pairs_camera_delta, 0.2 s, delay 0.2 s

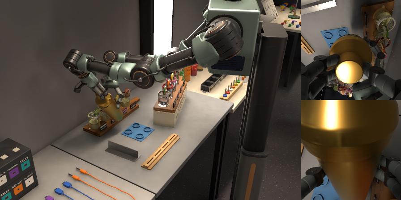R -197 27 1588, -2 100 -7, -94 0 35, 63, tips 0 -41 145, 12 40 146, -12 39 146. L -233 -29 1495, 33 56 76, -71 -39 59, 30, tips 0 23 145, 12 -24 147, -12 -23 147. Base. Camera 970, 0 -88 -48

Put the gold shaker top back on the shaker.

R: position x=+0 y=+0 z=+0 grip=-15 thumb thumb_x=+0 thumb_y=+44 thumb_z=-17 index index_x=+0 index_y=-39 index_z=-12 middle middle_x=+0 middle_y=-37 middle_z=-10 | L: position x=+0 y=+6 z=-1 rotation rx=+1.0 ry=+0.1 rz=-0.2 grip=-15 thumb thumb_x=+0 thumb_y=-39 thumb_z=-22 index index_x=+0 index_y=+33 index_z=-15 middle middle_x=+0 middle_y=+34 middle_z=-15 | base forward=+0 left=+0 turn_left=+0.0
